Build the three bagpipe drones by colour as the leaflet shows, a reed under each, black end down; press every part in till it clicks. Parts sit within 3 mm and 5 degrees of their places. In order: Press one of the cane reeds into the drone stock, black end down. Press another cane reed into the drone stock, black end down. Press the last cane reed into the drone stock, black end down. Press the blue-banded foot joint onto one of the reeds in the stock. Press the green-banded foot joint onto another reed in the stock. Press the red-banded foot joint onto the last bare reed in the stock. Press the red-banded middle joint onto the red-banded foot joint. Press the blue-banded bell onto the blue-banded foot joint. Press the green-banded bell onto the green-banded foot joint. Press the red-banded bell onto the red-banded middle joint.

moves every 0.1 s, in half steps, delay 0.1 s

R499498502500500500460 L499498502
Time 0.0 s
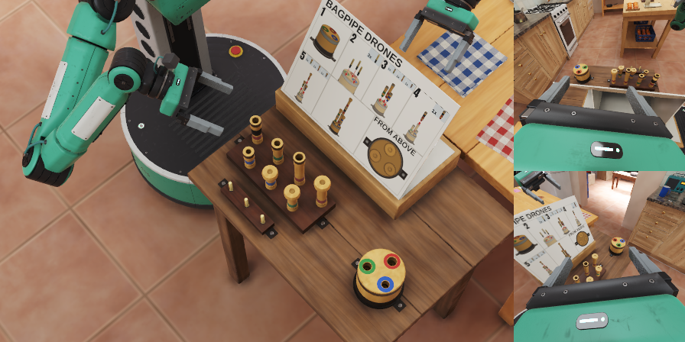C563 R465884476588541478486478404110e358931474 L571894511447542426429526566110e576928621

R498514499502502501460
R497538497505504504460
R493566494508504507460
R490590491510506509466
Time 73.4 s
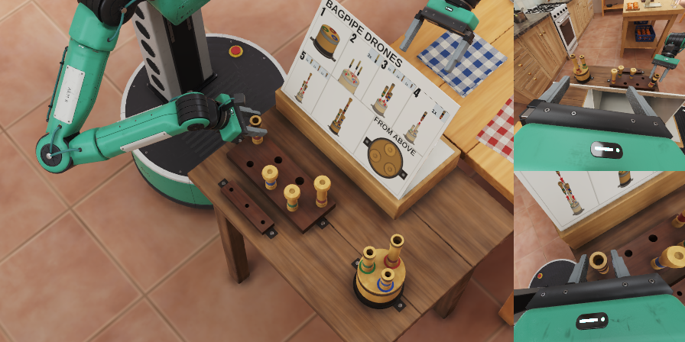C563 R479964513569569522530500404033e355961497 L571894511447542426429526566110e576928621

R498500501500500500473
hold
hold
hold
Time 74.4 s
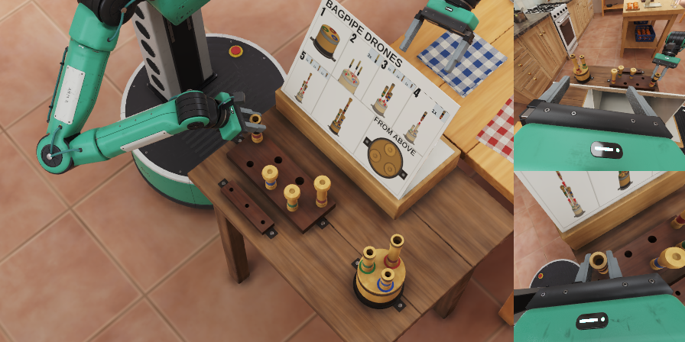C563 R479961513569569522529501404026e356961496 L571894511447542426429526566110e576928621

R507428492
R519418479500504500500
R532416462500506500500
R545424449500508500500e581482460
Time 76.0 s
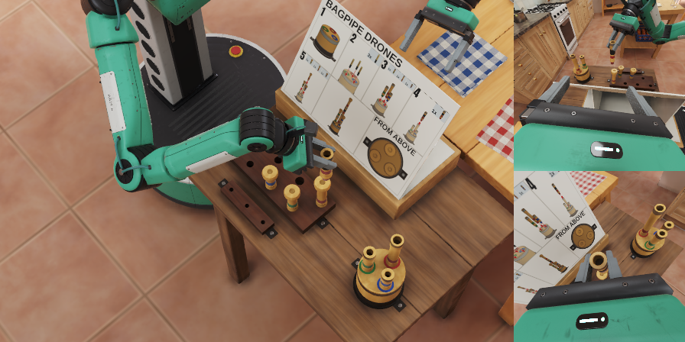C563 R522917461572569501501501400026e410938472 L571894511447542426429526566110e576928621

R560466424498514499500
R562466425500514500500
R560466426501514498500
R560468424499514498500
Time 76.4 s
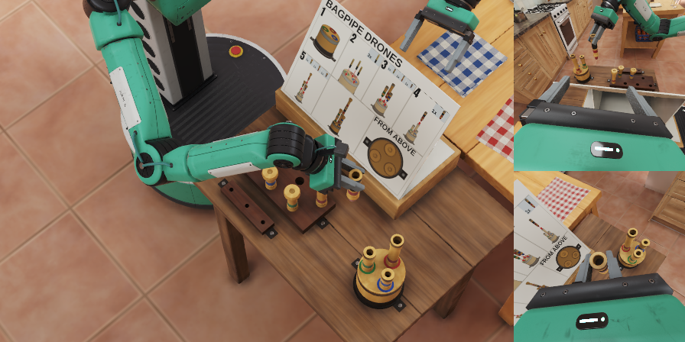C563 R536909444571570495491501400026e424928470 L571894511447542426429526566110e576928621

R560470424498514499500
R557474429498512499500
R553480435498512499500
R544490444498510499500
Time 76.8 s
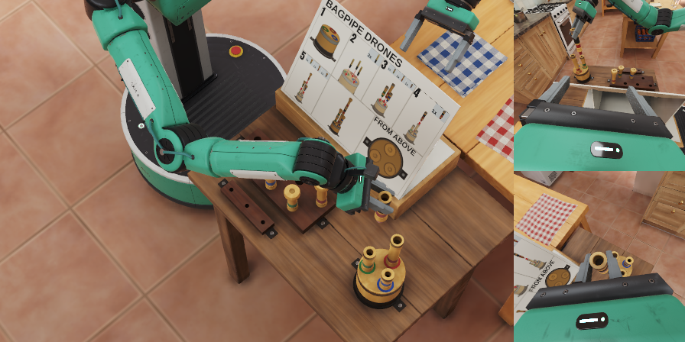C563 R549903427571569488482501402026e437913471 L571894511447542426429526566110e576928621

R534496456498508499500
R519504472
R507510485498504499500
hold
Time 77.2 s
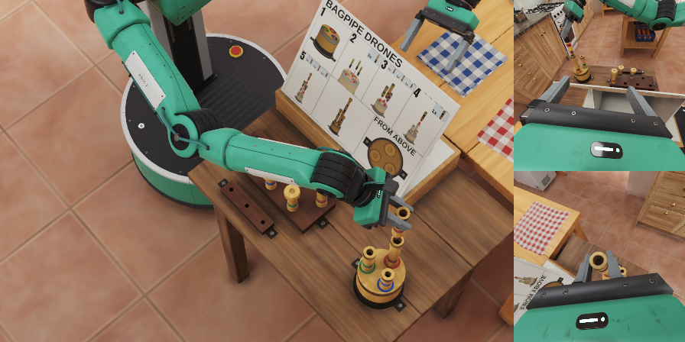C563 R556903419570569484478501403026e446903474 L572894511447542426429526566110e576928621

R498502499
hold
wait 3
R495498503
hold
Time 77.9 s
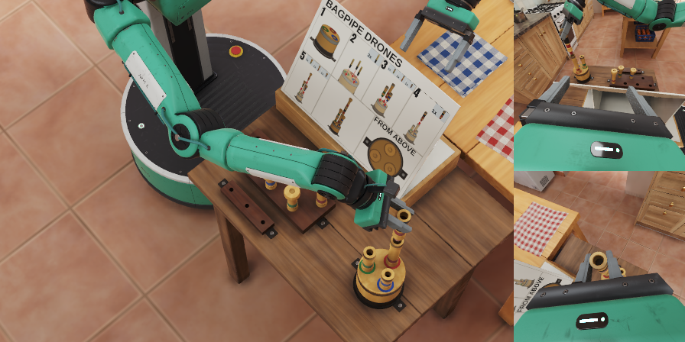C563 R556904418570569484477500403026e446904475 L571894511447542426429526566110e576928621

R496498501
hold
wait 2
R497506503
R497518503e506516508
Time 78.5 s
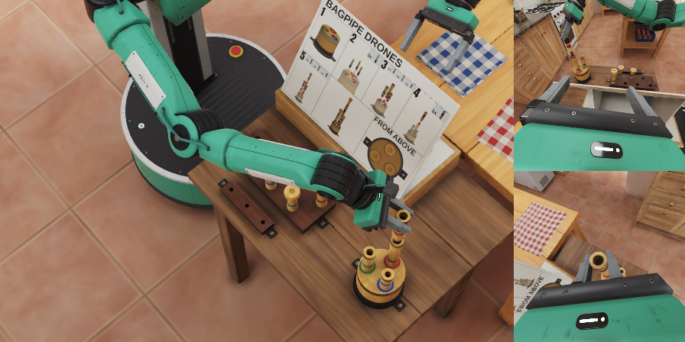C563 R556904418570569484477500403026e446904475 L571894511447542426429526566110e576928621

R498526501
R498530501
R498534501
R498530499501498502500
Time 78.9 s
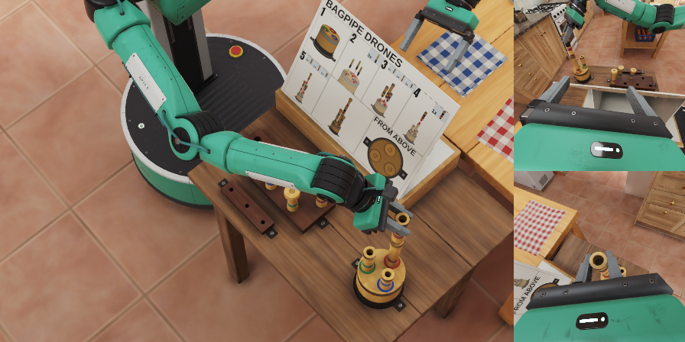C563 R556909418570569483477500403026e446908475 L571894511447542426429526566110e576928621

R498526499
R496534499503500505500
R497542497
R499546496506500508500
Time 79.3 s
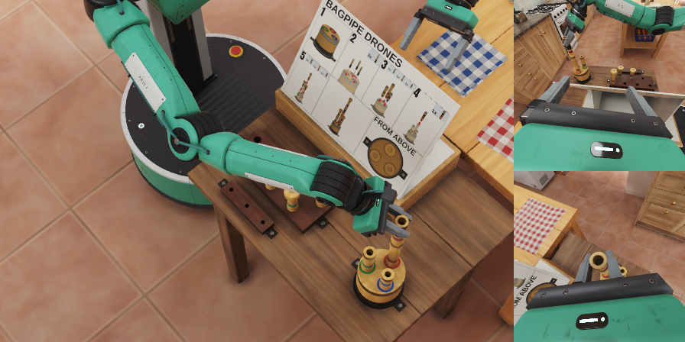C563 R556911419571569483478500403026e446909475 L571894512447542426429526565110e576928621

R499546496
hold
hold
R499544498504502507500
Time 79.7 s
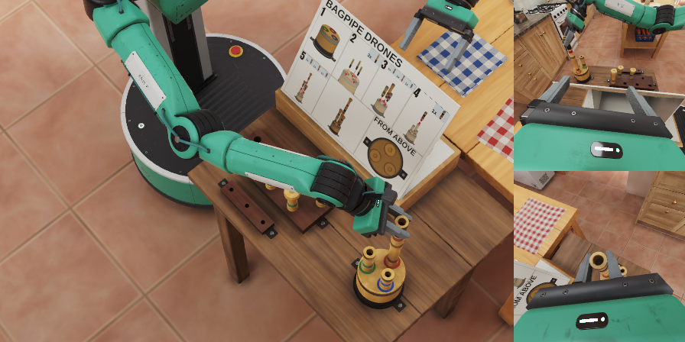C563 R556912418571569484478500403026e446908475 L571894512447542426429526565110e575928621

hold
hold
R496526499503500505500
R496510499501500502500
R498500501500502500500
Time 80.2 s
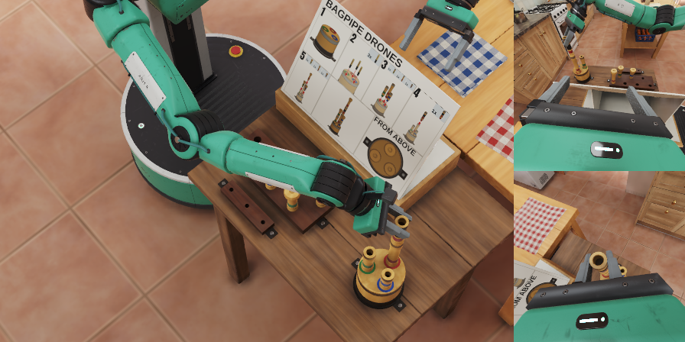C563 R556912418570569484478500403026e446908475 L571894512447542426429526566110e575928621

R497492503
R495490503
hold
hold
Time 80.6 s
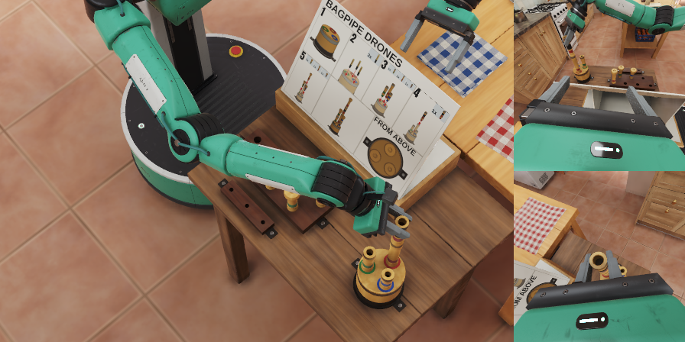C563 R556912418570569484478500403026e445909475 L572894511447542426429526566110e576928621

R497490503501500498510
hold
hold
hold
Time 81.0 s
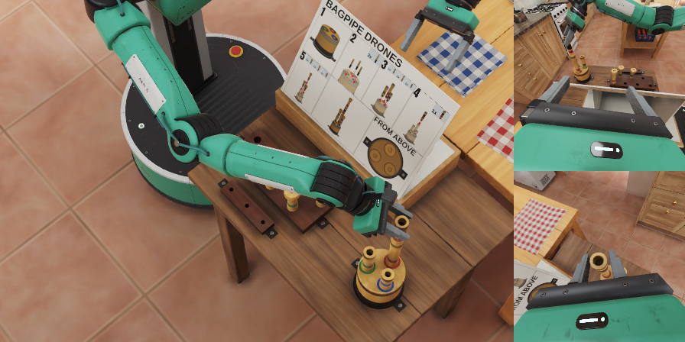C563 R556910418571569484478500402036e445908475 L571894511447542426429526566110e576928621

hold
hold
hold
hold
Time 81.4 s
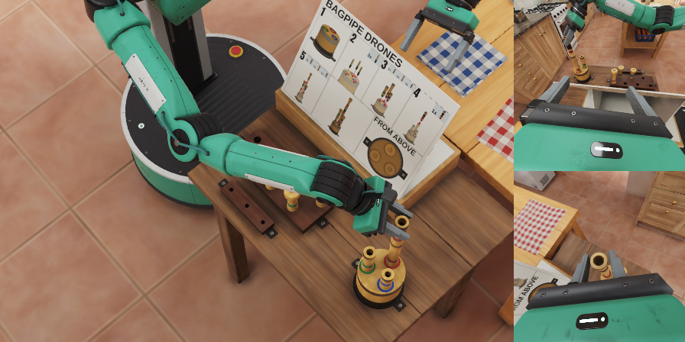C563 R556911418571569484478501403036e445909475 L571894511447542426429526566110e576928621

R491476502
R482454505
R451456519
R417474533498502499519e434552476
